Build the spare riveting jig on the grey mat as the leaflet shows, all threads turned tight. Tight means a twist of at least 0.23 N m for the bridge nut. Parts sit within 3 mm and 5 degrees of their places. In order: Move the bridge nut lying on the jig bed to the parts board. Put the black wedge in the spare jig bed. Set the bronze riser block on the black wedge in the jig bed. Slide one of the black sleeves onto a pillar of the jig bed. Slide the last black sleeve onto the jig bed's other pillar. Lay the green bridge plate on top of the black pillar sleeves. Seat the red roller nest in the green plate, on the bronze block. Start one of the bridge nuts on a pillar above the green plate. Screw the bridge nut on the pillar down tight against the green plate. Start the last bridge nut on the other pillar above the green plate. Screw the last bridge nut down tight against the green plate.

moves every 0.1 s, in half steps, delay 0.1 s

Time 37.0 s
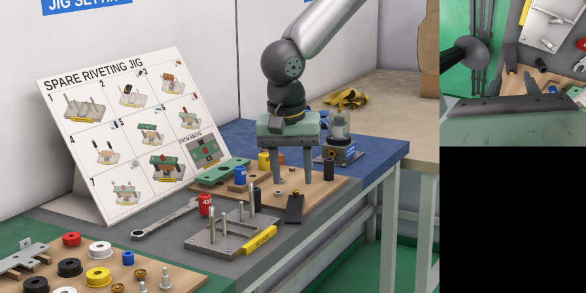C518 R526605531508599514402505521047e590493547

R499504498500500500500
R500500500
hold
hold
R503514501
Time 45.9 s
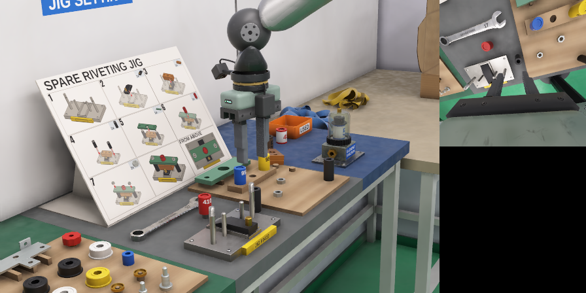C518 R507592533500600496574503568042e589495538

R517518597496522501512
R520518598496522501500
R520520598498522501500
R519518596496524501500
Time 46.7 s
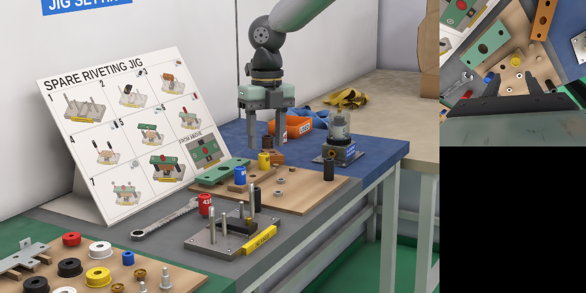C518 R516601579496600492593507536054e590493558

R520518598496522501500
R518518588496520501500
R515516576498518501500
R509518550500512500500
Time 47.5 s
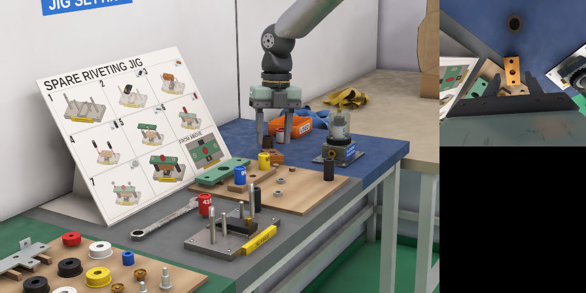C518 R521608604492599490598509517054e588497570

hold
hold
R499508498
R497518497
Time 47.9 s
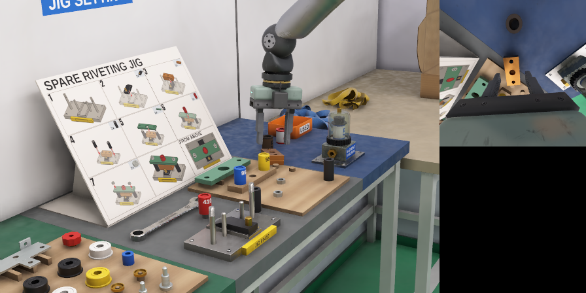C518 R521609604492599490598510517054e587497570

R496526495499498498500
R497526497
R497520499
R499512498
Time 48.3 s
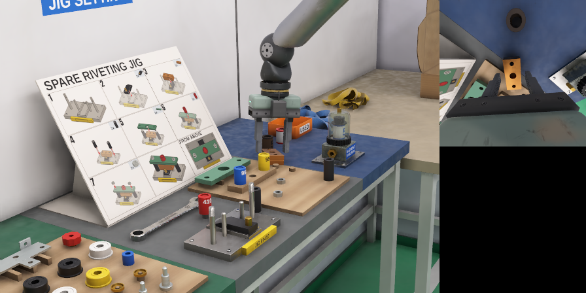C518 R521613603493599490598509518054e585499570

hold
hold
R500500500500500500460
R500500500500500500460
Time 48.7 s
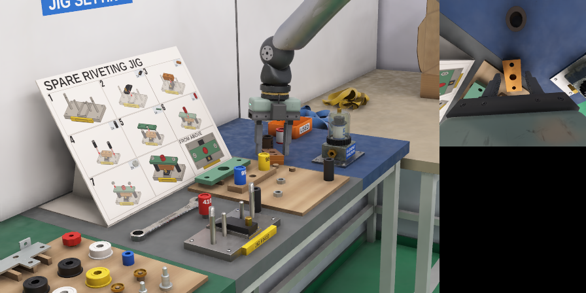C518 R521614603493599490598509518053e585500570

R500500500500500500461
hold
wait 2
R500486500e503494490
R500468500
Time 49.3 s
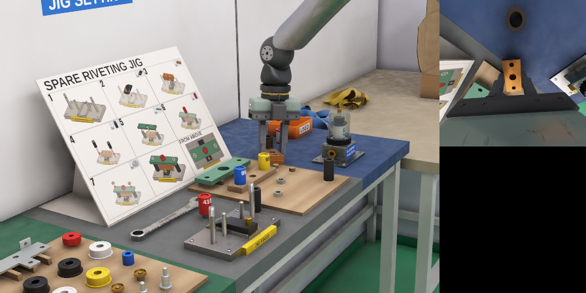C518 R521614603493599490598509518036e585500570

R498438501
R500412500500498500500
R497402486500490500500
R494406468502478499500
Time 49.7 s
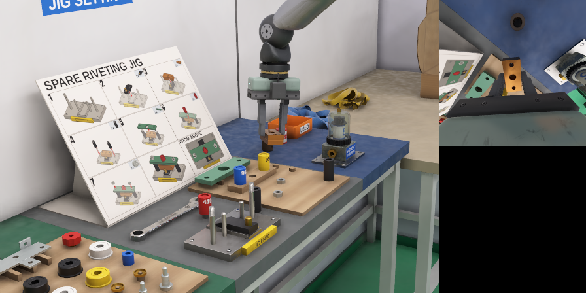C518 R520597602493599490597509521036e591493567

R486422443502460499500
R481440421502446499500
R478462408504436499500
R477480401504430500500
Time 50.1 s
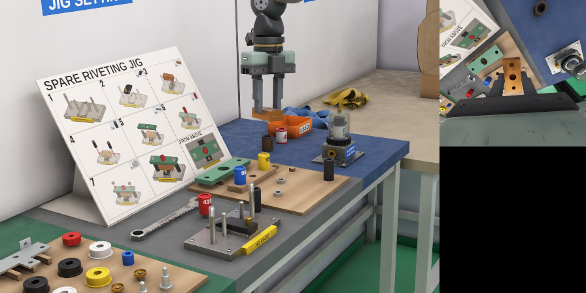C518 R517585589497599490586507551036e595490563

R475492400503428501500
R475496400502428499500
R475500400503430501500
R475502400503430503500
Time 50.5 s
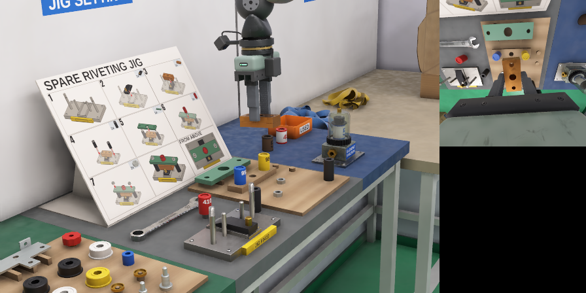C518 R511584564503600493540505591036e593491555

R477502399503428503500
R475502400503428501500
R475502400501430502500
R474502398501428504500
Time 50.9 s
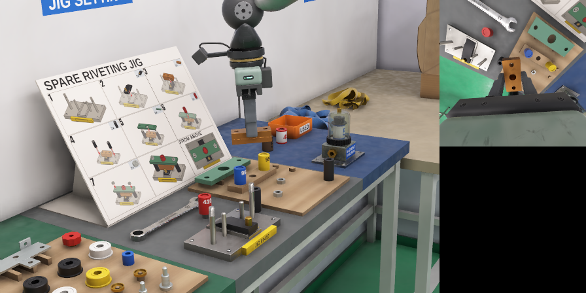C518 R506585541504600497486504599036e588494549

R475502400501428504500
R474504398501430504500
R474512403500432504500
R476524408500434504500
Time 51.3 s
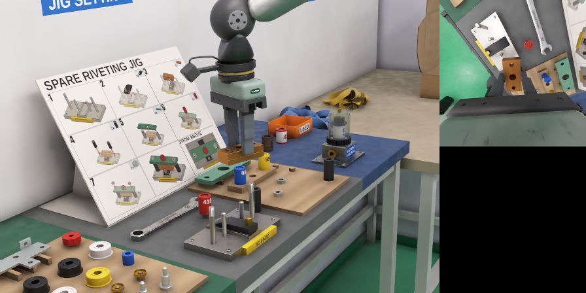C518 R501586522502600500442501581036e584499544

R482542428499448503500e473538466
R488554453499466503500e476534473
R493550477501484502500
R498534494
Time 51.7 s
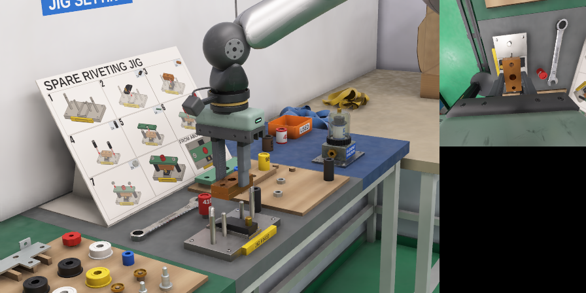C518 R497596508500600500418500557036e578507537

R502516499500500500500
R503506501
hold
hold
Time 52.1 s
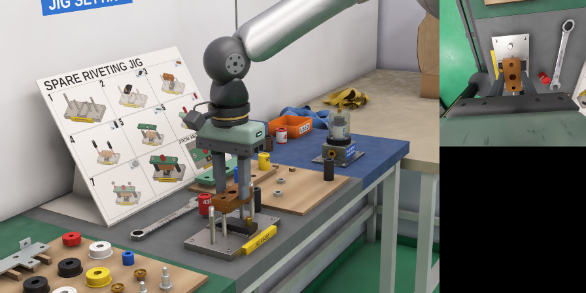C518 R497600508500600500417500556036e576509536

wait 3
R501498502
R501500502498498501500
R498502501
R500502500
R502504499
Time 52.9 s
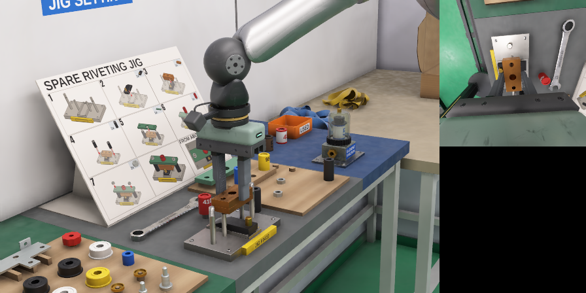C518 R497601508500600499417500556036e576510537

R500504500
hold
hold
hold
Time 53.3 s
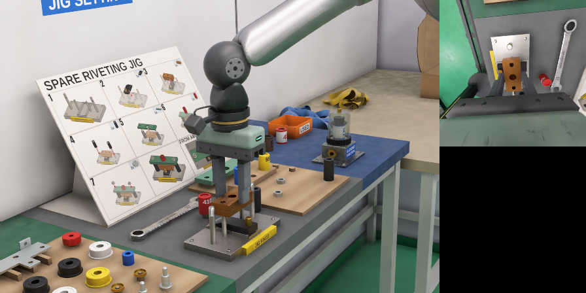C518 R497602508500600499417501556036e576510537

R500518500
R500536500
R500530500
R501512502
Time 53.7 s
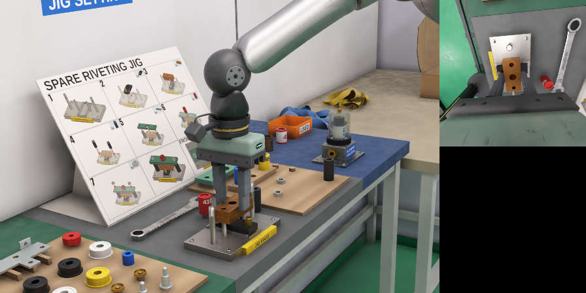C518 R497607508500600499417501556036e575512536

hold
hold
R500502500500500500512
hold
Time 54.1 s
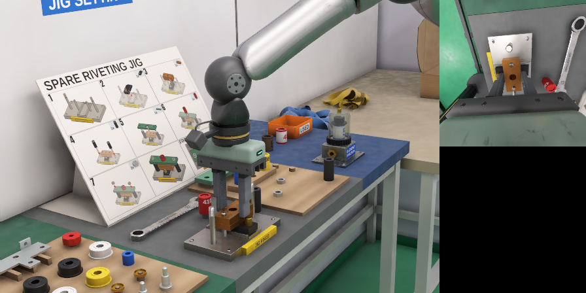C518 R497608508500600499417500556036e574512536

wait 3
R500500500
hold
hold
R501488502
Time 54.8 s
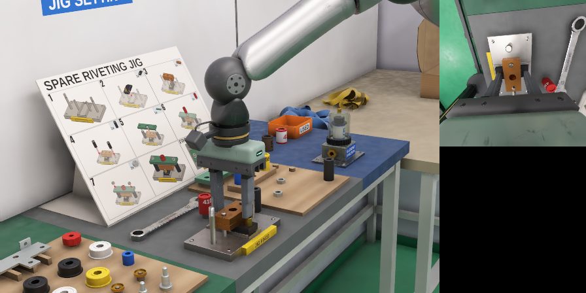C518 R497609508500600499417500556048e574512536

R503472503
R512452513
R522440523
R537444543
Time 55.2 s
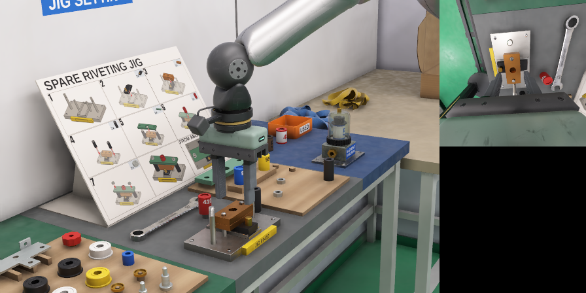C518 R499599511500600499417500556048e579506539

R551458562
R559476571502500499500
R564490573
R565504575
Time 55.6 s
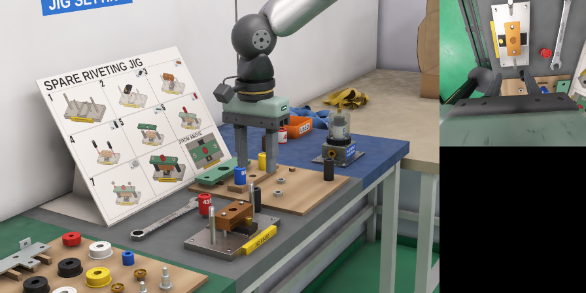C518 R510593523500600500417500556048e587496545

R564508578500502500491
R564512578
R565512575
R565512575
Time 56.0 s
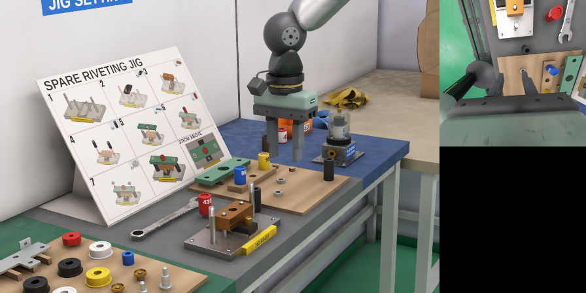C518 R524595540499600500417499556039e598487552

R565512575
R563512576
R562512574
R558512569
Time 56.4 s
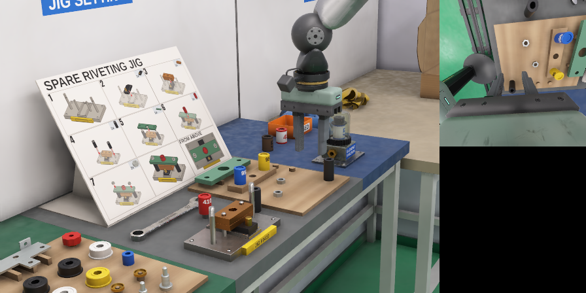C518 R538598557499600500417499556039e607482558

R549514558502500499500
R533516539
R516518519
R505512507
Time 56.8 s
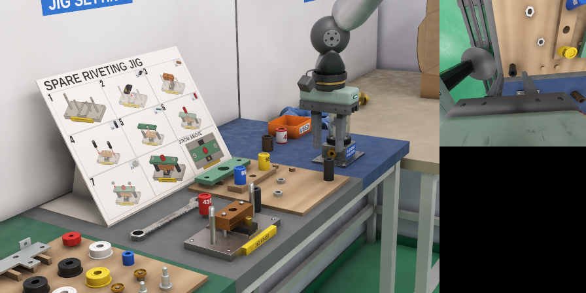C518 R548601568499600500417499556039e613479562

hold
hold
hold
hold
R500512500
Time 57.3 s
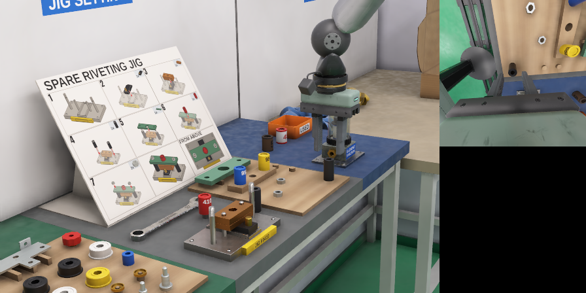C518 R548602568500600501417499556039e612480562

R499526498499500498500
R499534498
R500534500
R500524500
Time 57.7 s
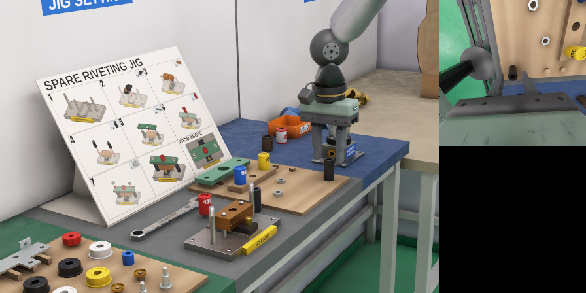C518 R548609568500600500417500556039e607482564

R500514500
R500506500
hold
hold
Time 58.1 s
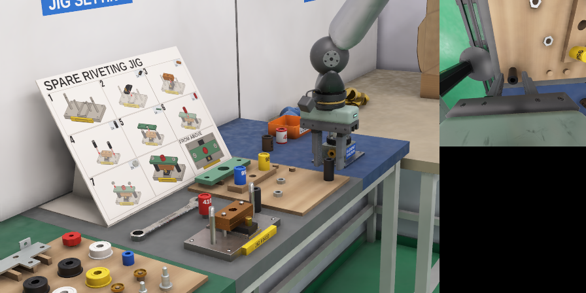C518 R548611568500600500417500556039e606483564

R500500500498500501461
hold
R500500500500500500500
hold
hold
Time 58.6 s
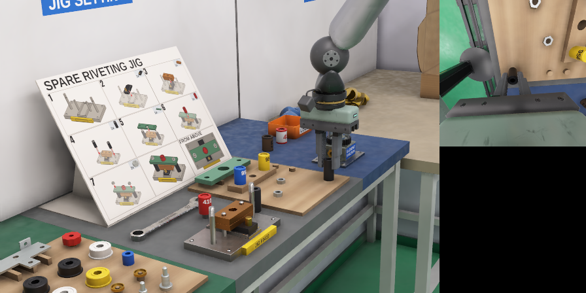C518 R548611568500600500417500556021e606483564

hold
R497488497
R492474490
R475462471
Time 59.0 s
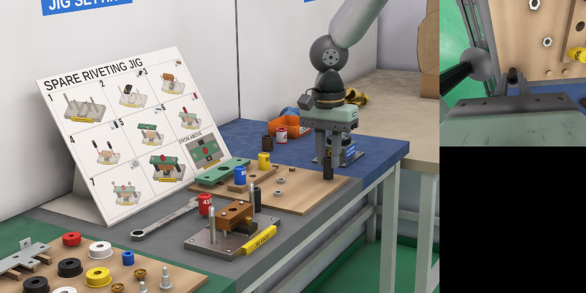C518 R547609568500600500417500556021e606483564

R456460451
R442464435
R435470429e472514468
R433474426
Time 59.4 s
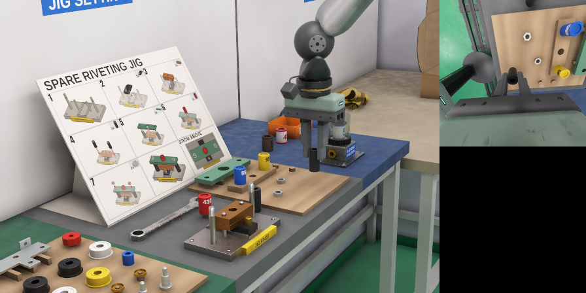C518 R537601556500600500417500556021e606482560

R433474424
R433474426
R433474426
R433474426
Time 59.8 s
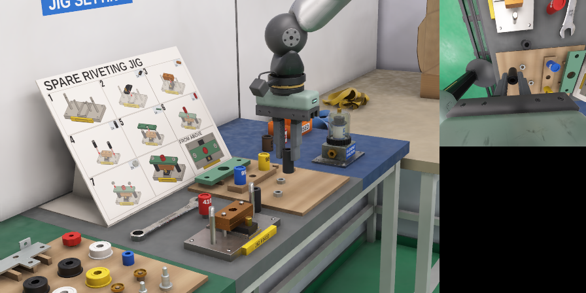C518 R522595539501600500417501556021e598487553

R434476427
R441478433
R452484444
R468498463
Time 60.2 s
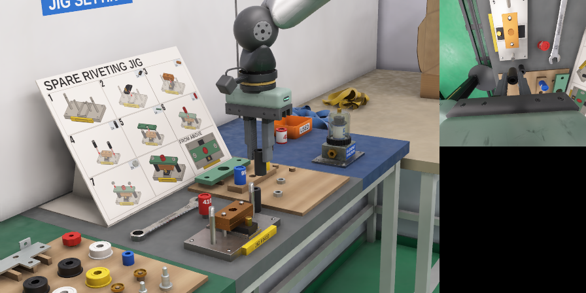C518 R509590524501600500417501556021e589494547

R484510483
R493510494
R497504499
R500502500
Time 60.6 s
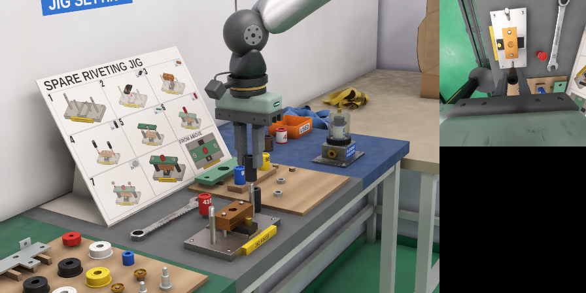C518 R505591520500600500417500556021e585498544

hold
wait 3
R500502500
R503502501
R503504501
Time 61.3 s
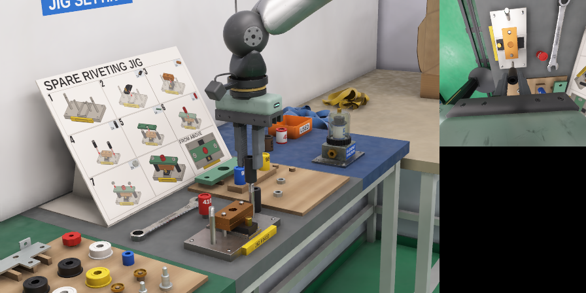C518 R505592520500600500417500556021e585498544

R500506500
R500508500
R500506500
hold
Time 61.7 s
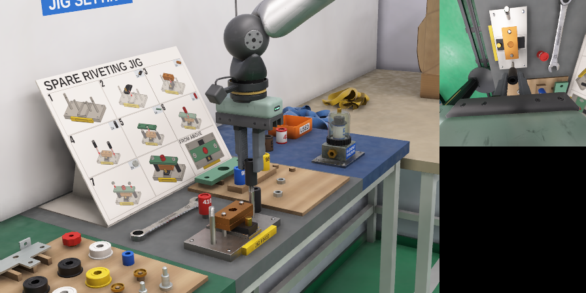C518 R505593520500600500417500556021e585498544

hold
R500500500
hold
R500502500
R500518500
R500536500
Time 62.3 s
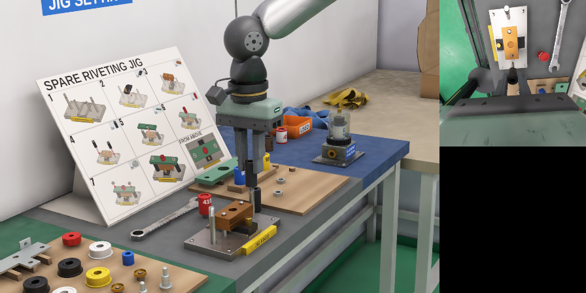C518 R505594520500600500417500556021e585498544

R500546500
R500544500
R500544500
R500542500
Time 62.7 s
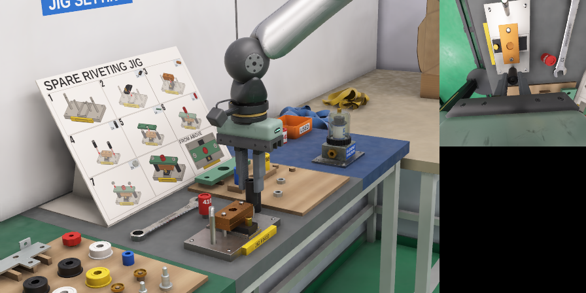C518 R505604520500600500417500556021e582502544

R500530500
R500514500
hold
hold
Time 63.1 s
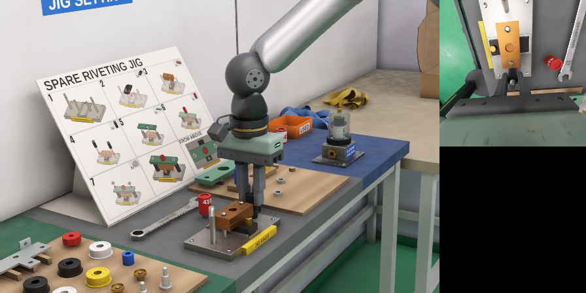C518 R505609520500600500417500556021e580504543

R500502500500500500512
hold
hold
hold
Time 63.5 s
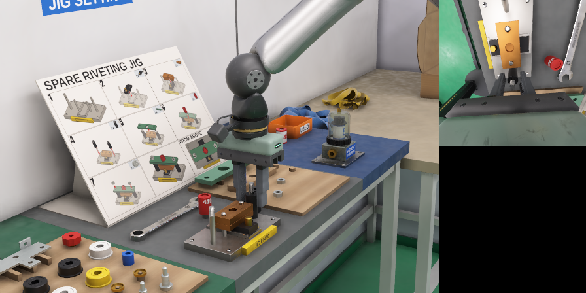C518 R505609520500600500417500556033e580504543

hold
R500500500
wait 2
R500484500
R501466502
R501442504
R501430508
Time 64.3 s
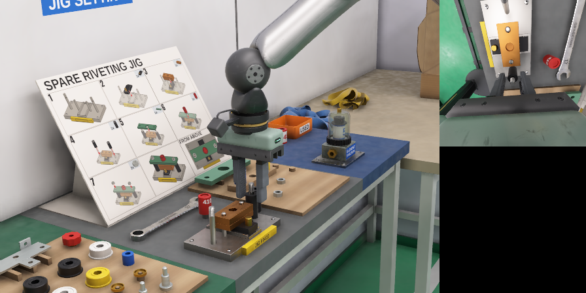C518 R506606521500600500417500556033e581503544

R505446524
R506478543500500500506
R508516557
R509542561
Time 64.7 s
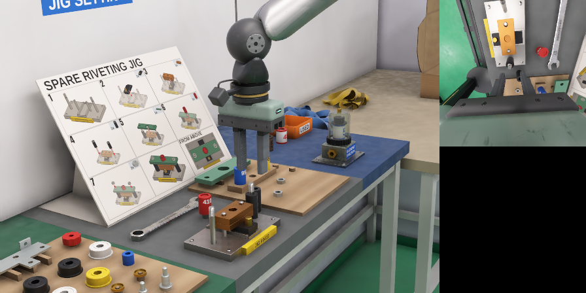C518 R506595526500600500417500556034e585497547

R507546545
R504536520
R500520504
hold
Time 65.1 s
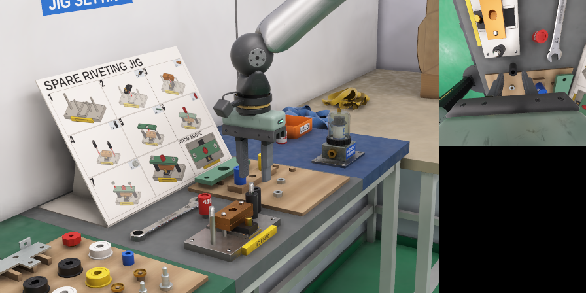C518 R508604535500600500417500556039e584499551

R500500500
hold
hold
R500510500
R500522500502500499500
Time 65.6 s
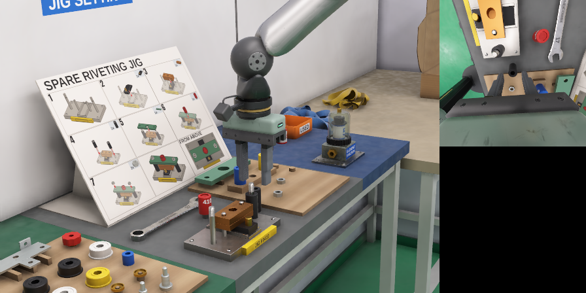C518 R508605535500600500417500556039e584499551

R500532500
R500532500
R500524500e491508493
R500514500e494504491
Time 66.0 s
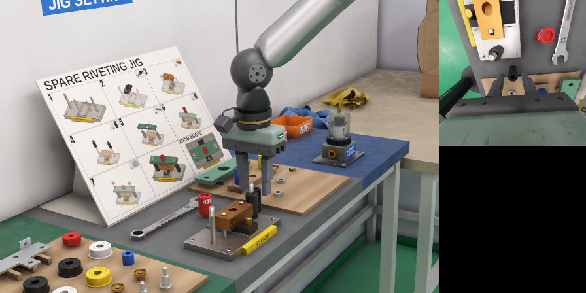C518 R508611535500600501417500556039e581501551

hold
R500502500
R500500500500500500461
hold
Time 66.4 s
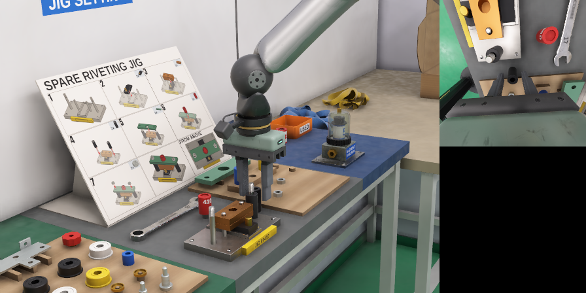C518 R508612535500600501417500556039e581502549

R500500500
hold
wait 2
R500488500
R499472498
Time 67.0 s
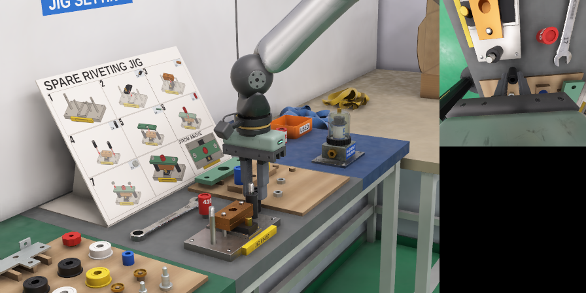C518 R508612535500600501417500556021e581502550

R499446496
R496426491
R491412482
R485412469
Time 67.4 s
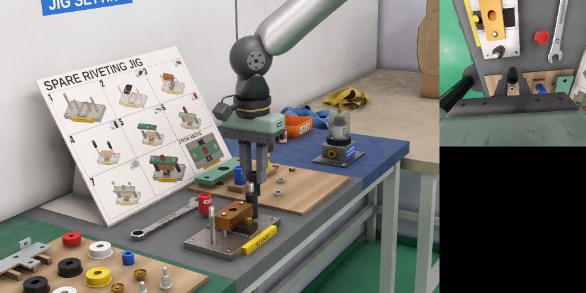C518 R507599534500600501417500556021e586497549

R477426453
R468442437
R462472422
R459494413
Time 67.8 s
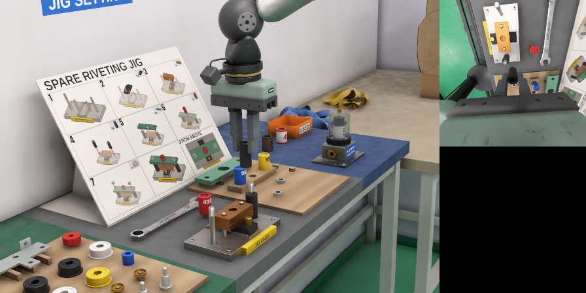C518 R502585524500600501417500556021e585497546

R458510411
R459516413
R462518421
R466518432
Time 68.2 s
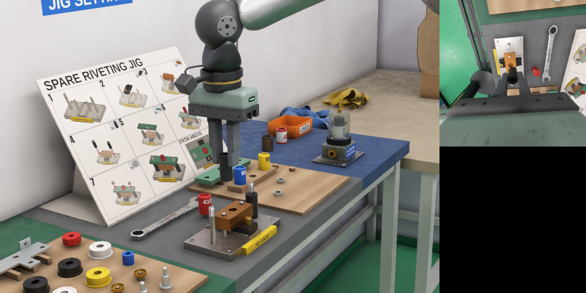C518 R493586505501600501417500556021e576510535

R478520457
R490520480
R498514494
R499506498
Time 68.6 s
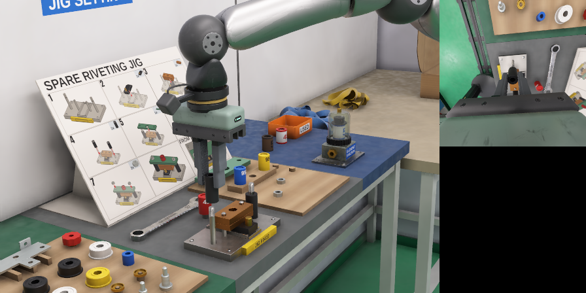C518 R488590495500600501417500556021e571520529

hold
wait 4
R498500501
R498502501498500501500
R499506503
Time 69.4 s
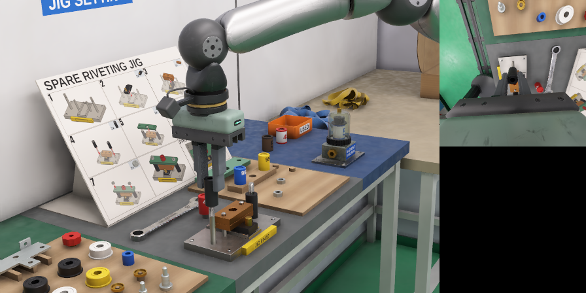C518 R488591495500600501417500556021e571521529

R501506502
R500506500
R500506500
R500504500
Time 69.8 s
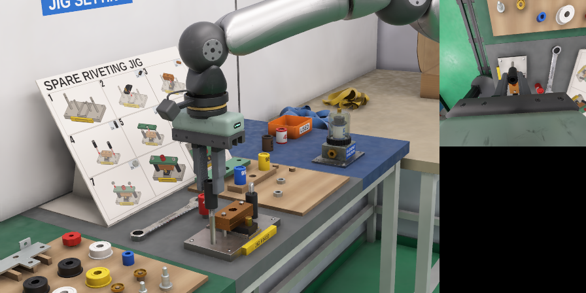C518 R488593495500600500417500556021e571520529

hold
hold
R500520500
R500538500
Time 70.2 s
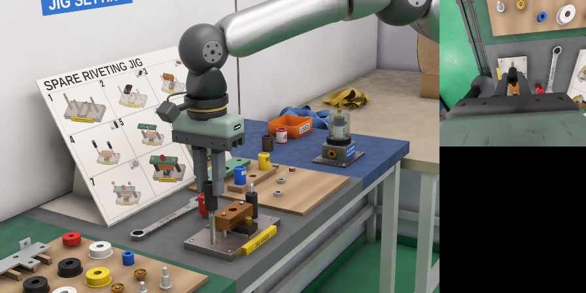C518 R488593495500600500417500556021e571521529

R500546500
R500544500
R500544500
R500540500
